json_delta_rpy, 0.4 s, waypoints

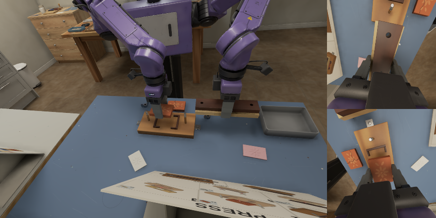R 527 0 101, 0 0 -100, 96 -27 0, 55. L 569 214 118, 0 0 -100, -98 22 0, 57. Base. Camera 953 61 508, -72 -9 -69, 1 99 -14

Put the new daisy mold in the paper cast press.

{"right": {"position": {"x": -3.6, "y": 10.8, "z": -48.2}, "rotation": {"roll": 0.0, "pitch": 0.0, "yaw": 3.2}, "grip": 0.48}, "left": {"position": {"x": -0.3, "y": -1.2, "z": 0.9}, "grip": 0.50}, "base": {"forward": 0.1, "left": 0.0, "turn_left": 0.0}}
